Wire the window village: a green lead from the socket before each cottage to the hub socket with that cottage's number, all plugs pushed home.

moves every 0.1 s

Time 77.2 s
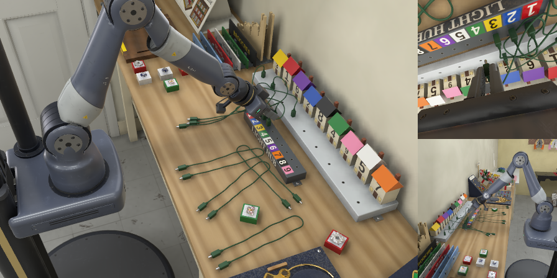C545 R547731504565572522467500594011e459622474

R499524500
R499518499
R499514499
R499512500
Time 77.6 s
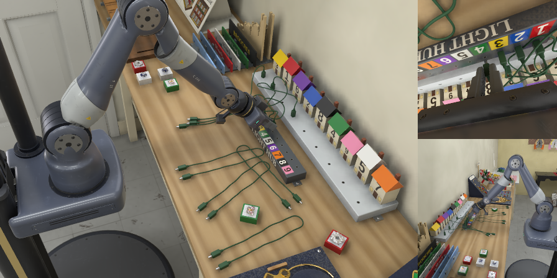C545 R547740504565572523467500594011e465626476

R499512500
R499508499
hold
hold
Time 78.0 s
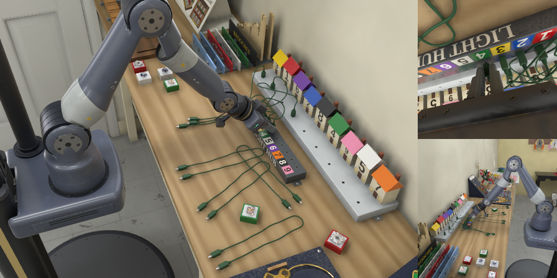C545 R547742504567571523467500594011e466628477

R499508500
R499510500499501503500
R499511500
R499509500
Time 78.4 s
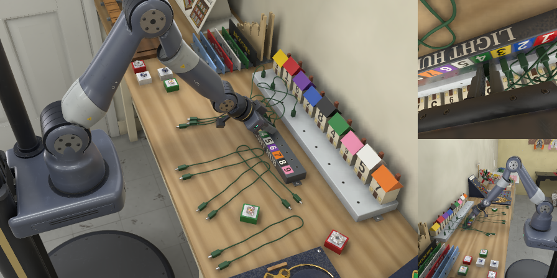C545 R547743504566572522468500595011e467628477

R499509500
hold
hold
R500504500500500502500
R500500500500500501510
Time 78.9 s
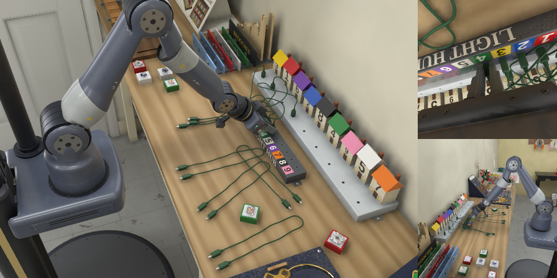C545 R547743504566572522468500595011e467628477

R500499500500500501508
hold
hold
hold
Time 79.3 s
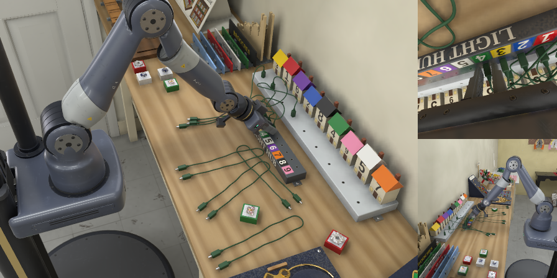C545 R548743504566572522468500595019e467628477

R499499499
R498497499
R493487497
R488476496500500502500
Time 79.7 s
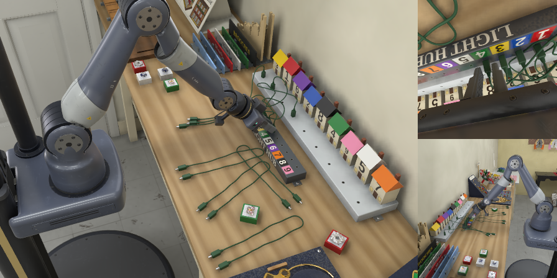C545 R546739504565572522468500595019e465627476

R486465494499501508500
R485459495498501513500
R484459498497501516500
R482465501496501517503
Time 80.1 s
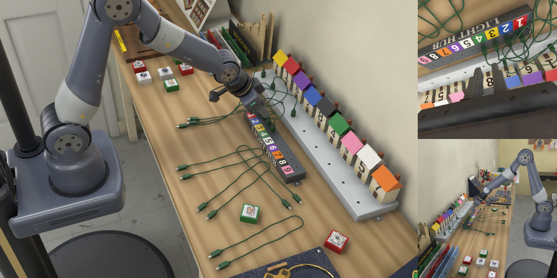C545 R539723503550584519470497595019e451617472

R478476504496502518500
R472484508496502518500
R467491513496501517500
R463495516496501518500
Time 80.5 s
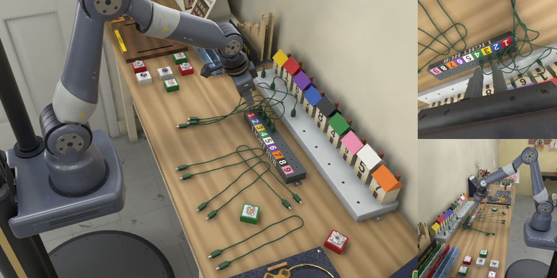C545 R527717507527596512472496596019e445615472

R462498517496502518500
R461500517496502518500
R461500517496502518500
R462501516496502517500
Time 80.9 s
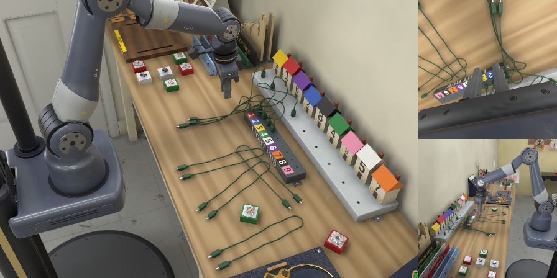C545 R510716514501600505477496597022e445615475

R465505515496502517500
R469510512496502517500
R474517510496502518500
R477523507495502518500
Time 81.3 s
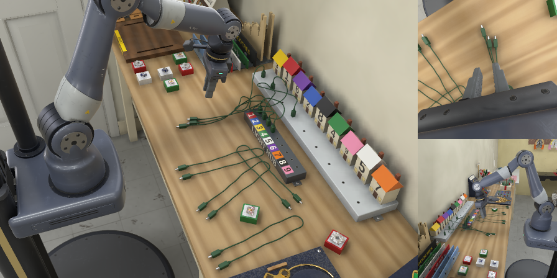C545 R497722519476597498481497598022e449619481

R483529504495501517500
R488532501495501516500
R492529499496501513500
R495522499498501509500
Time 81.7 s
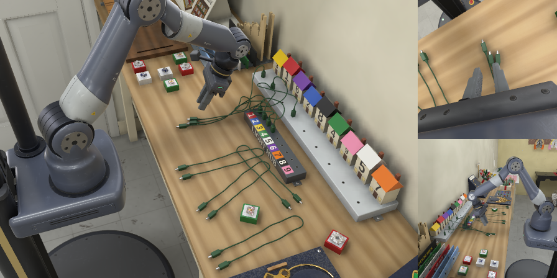C545 R492734520456589492483500598022e461628489

R497512499499501505500
R499504499
R499499499500500500500
hold
R498500499500500501500
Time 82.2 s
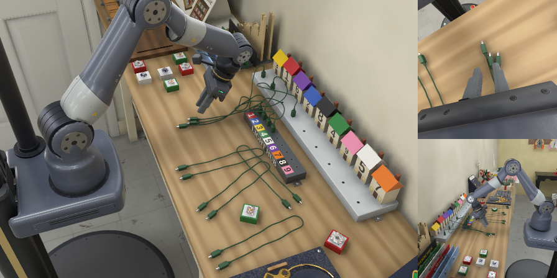C545 R492736520453588492483500599022e464631491

R492505497499500505500
R485511496498500510500
R479517495498499514500
R476519494498499516500
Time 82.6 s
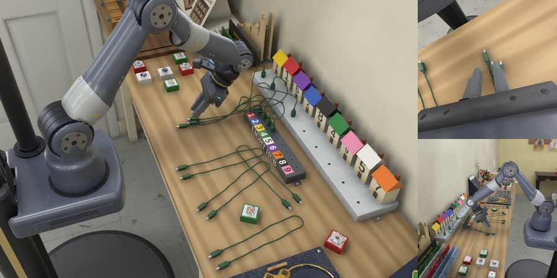C545 R486741519441580489483500598022e468636493

R479517494498500513500
R484515495498500509500
R490514497499499505500
R493513498500500503500
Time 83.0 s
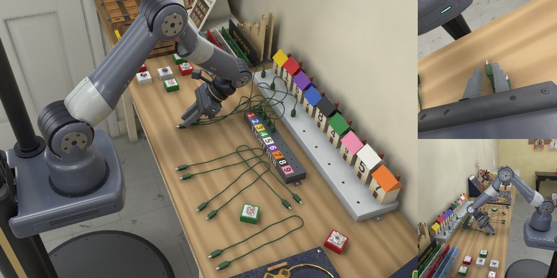C545 R479748517430570487482501598022e473643496

R496507499
hold
hold
R500500499500500500478
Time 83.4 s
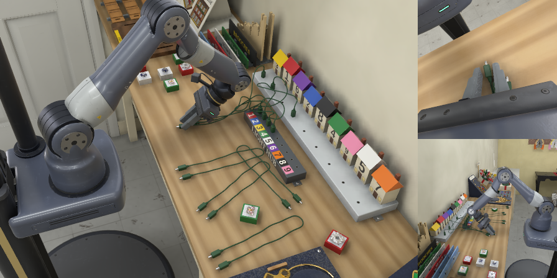C545 R478750517429569487482500598022e474644497

hold
hold
R499499499
R499492499
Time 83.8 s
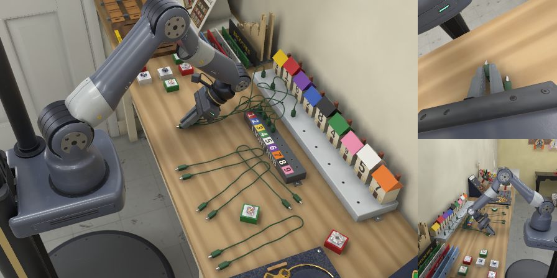C545 R478750517429569487482500598011e474644497

R500478499500500499500
R505466497501500496500
R512457495502499491500
R519455493502500486500
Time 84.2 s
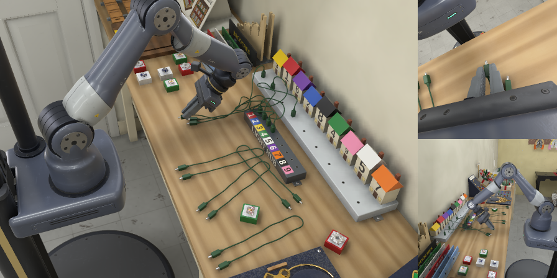C545 R481737516434574488482500598011e467635492

R523458491503500484500
R527463489503500483500
R531470489503500482500
R535479488503500482500
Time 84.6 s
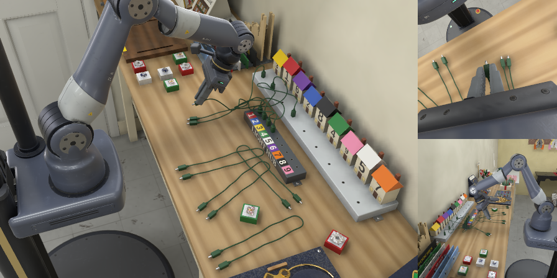C545 R493721513455589492482500598011e457623483

R539486487503500482500
R543492486503500481500
R545497485503500481500
R546499484503500482500
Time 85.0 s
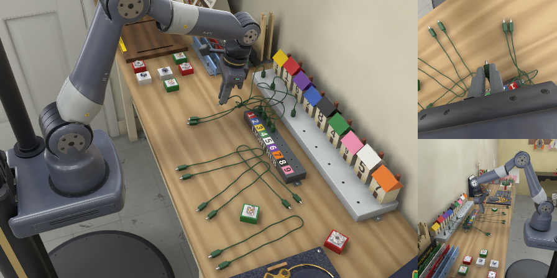C545 R512718507481598497482500598011e455620478

R546500485503500482500
R546500485503500481500
R547500485503500481500
R547499484503500481500
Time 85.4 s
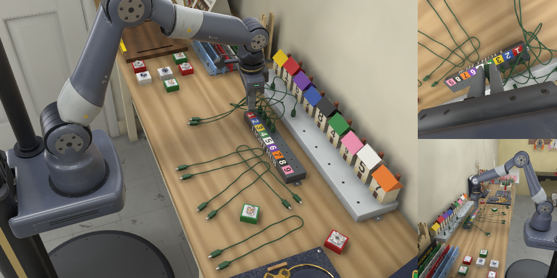C545 R532718501507600501482500598011e457621474

R547500484503500481500
R546500485503500481500
R546500485503500482500
R547500485503500482500
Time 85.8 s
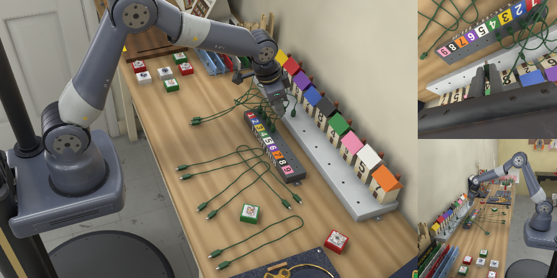C545 R553718494534594506482500598011e461622471

R546501486504500482500
R543504487504500481500
R540509487503500481500
R530514491503500483500
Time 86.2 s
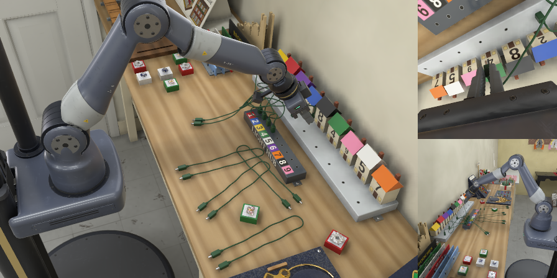C545 R572720489558581510482500598011e467627469

R518518496503500487500
R508515499501500492500
R502507500500500496500
R499501500
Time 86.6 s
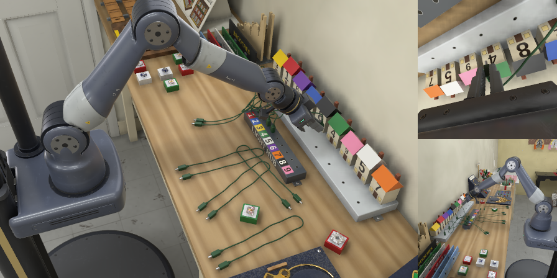C545 R577725488568572512482500598011e472630469

hold
hold
hold
R499501500
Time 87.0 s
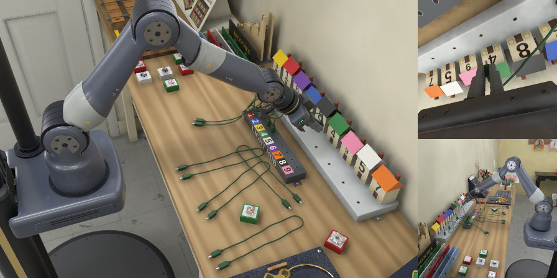C545 R577725488568572512482500598011e472630469

R499512500501500500500
R499524500
R499527500
R499524500
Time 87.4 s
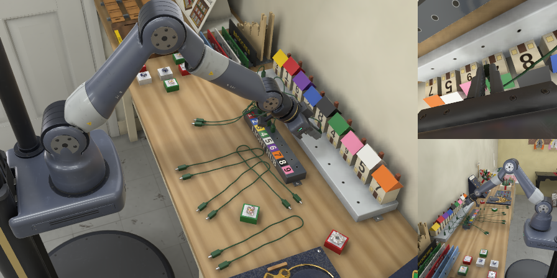C545 R577734488568572513482500598011e475634470

R499519500
R499514500
R499512500
R499513499500500501500
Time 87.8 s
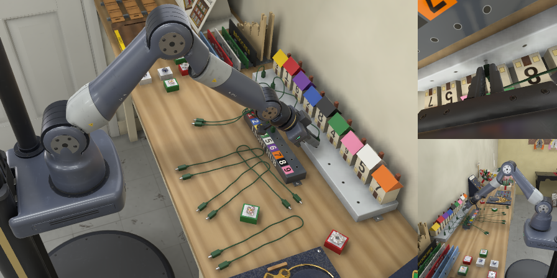C545 R577741488568572513482500598011e479638470

R499514499500500502500
R498517499499500503500
R498514499
R498513499
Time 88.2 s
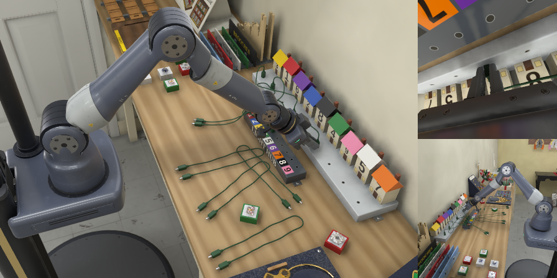C545 R577743488569571513482500598011e480639471

hold
hold
R499506500500500503500
R500501500500500501510
R500499500500500501508
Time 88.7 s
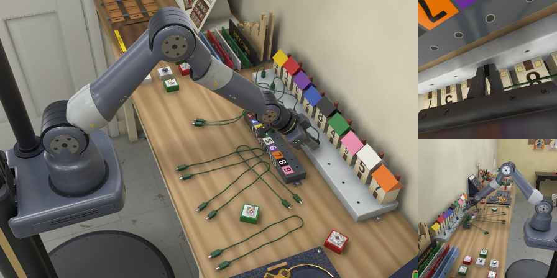C545 R577743488569572513482500598014e480639471

hold
hold
R498497499
R492487498
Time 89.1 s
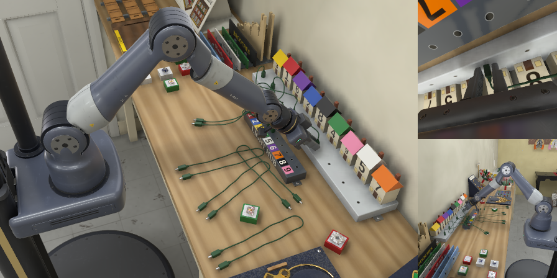C545 R577743488568572513482500598019e480639471

R486474497500500502500
R483461497501501507500
R483455497501501512500
R480457501501502516500
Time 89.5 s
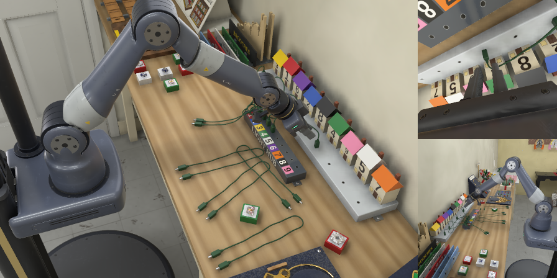C545 R571728487561578513483497599019e470629468

R475464506500502518503
R467476513500503518500
R460486518500503519500
R456494521500503519500
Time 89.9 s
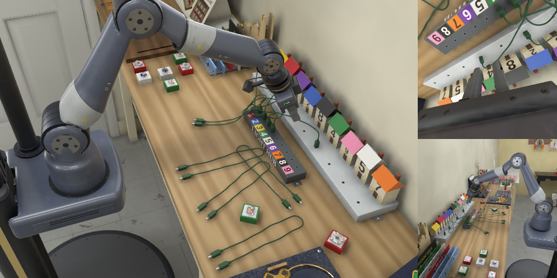C545 R558717492539592511488493599022e462623470

R453498524500503518500
R452500524500503518500
R451500524499502519500
R451500525499502519500
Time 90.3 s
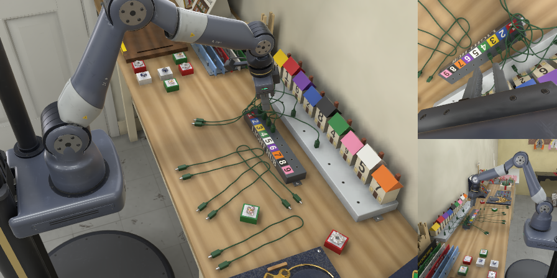C545 R537716503513599509494492600022e457621473

R452500525499503518500
R453502524499503519500
R453504523499503519500
R459511520498503519500
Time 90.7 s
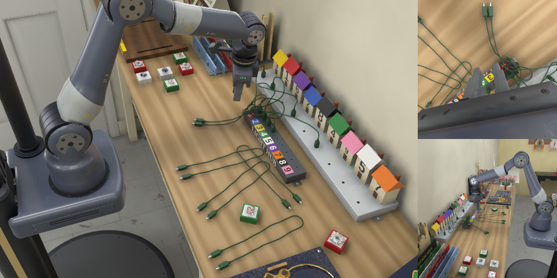C545 R517717513487599507501493600022e456621478

R465519516498503519500
R474530511498503518500
R481536506498503517500
R486535503498502515500
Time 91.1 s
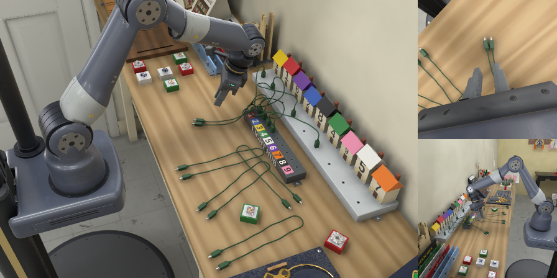C545 R505729518461592504506498600022e464629484

R492527501499501510500
R496516500500501505500
hold
R500499499500500500500
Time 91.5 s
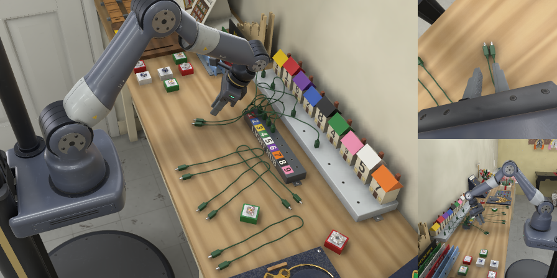C545 R503737519452588504508500600022e470634487

hold
hold
R495504499501501505491
R490509499502501510500
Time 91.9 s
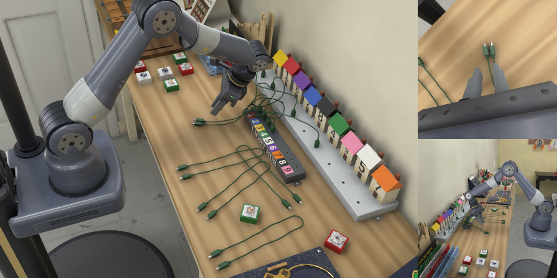C545 R502737519450586504508500600017e471635487

R487514500502502514500
R486515500502502516500
R487513500501502515500
R490510500501501511500
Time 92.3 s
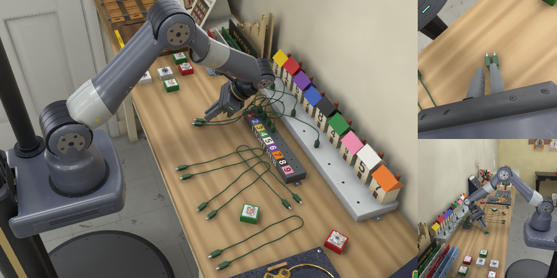C545 R497743519432573507511500599013e478644489

R494505500501501506500
hold
R499499499500500500500
hold
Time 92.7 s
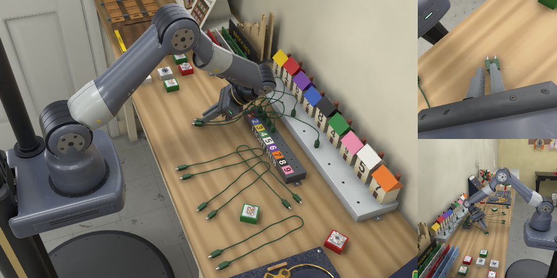C545 R495745519428569508512500599013e480647489

R500501499
R501506498
R502512497
R501513497
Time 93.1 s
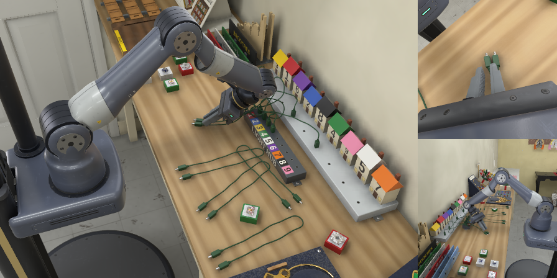C545 R496748518428569508512500599013e481649489

R500510498
R499506499
R500503500500500499515
hold
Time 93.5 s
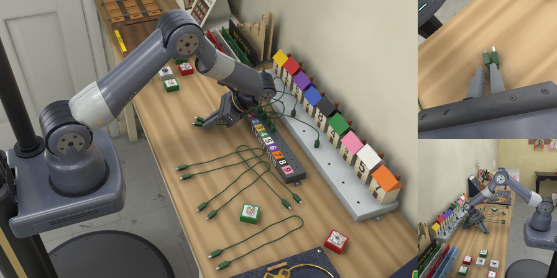C545 R496751518429570508512500599017e483650489

R500500501
hold
R498500501500500500491
R494500501
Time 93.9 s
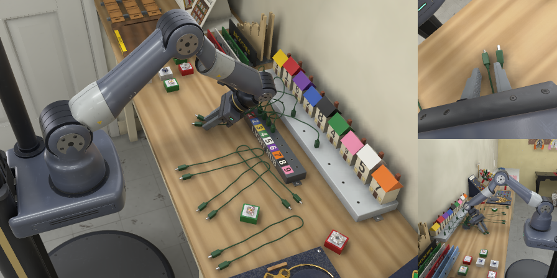C545 R496751519429570508512500599021e482651490

R490500501
R489499501
R488499500
R490500500
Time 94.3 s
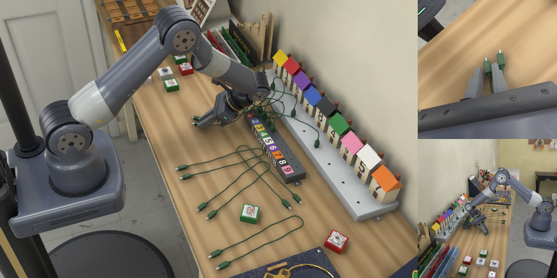C545 R491751519429570508512500599018e481648490

R494501500
R497501500
R498501500
hold
R498502499
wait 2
R498502500500500500481
